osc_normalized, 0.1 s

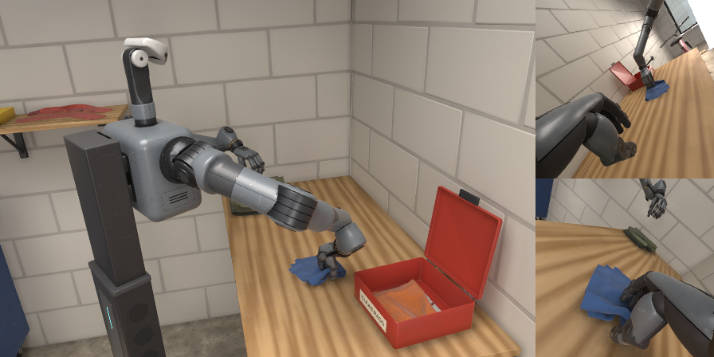R 451 -323 35, 4 9 -99, 37 93 10, 45, tips 17 16 123, 26 77 125, 6 77 125, -15 77 121. L 567 212 204, 5 -35 -94, -13 93 -35, 25, tips 17 -26 123, 25 -67 124, 6 -67 124, -14 -67 121. Base. Camera -415 -1124 844, 58 73 -37, 77 -64 -6

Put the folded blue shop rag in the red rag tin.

[-0.002, 0.004, 0.039, -0.023, 0.011, -0.009, 0.07, 0.000, 0.000, 0.000, 0.000, 0.000, 0.000, 0.000, 0.000, 0.000, 0.000, 0.000, 0.000, 0.000, 0.000, 0.000, 0.000, 0.000, 0.000, 0.48, 0.000, 0.000, 0.000, 0.000, 0.000, 0.000, 0.000, 0.000, 0.000, 0.000, 0.000, 0.000, 0.000, 0.000, 0.000]
